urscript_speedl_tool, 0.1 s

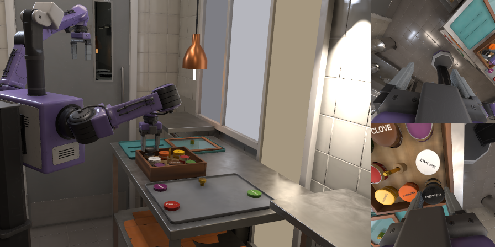R -145 478 1543, 0 100 0, -92 0 -38, 54. L -528 89 1800, 0 100 0, 82 0 -57, 94. Base. Camera 561, 1 22 97, 100 -4 0

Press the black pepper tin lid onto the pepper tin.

speedl(in_tool([-0.003, -0.007, 0.044, 0.00, 0.00, 0.00]), a=5) # right
rq_move(133) # right
speedl(in_tool([0.000, 0.000, 0.000, 0.00, 0.00, 0.00]), a=5) # left
rq_move(0) # left
set_base([0.000, 0.000, 0.00])
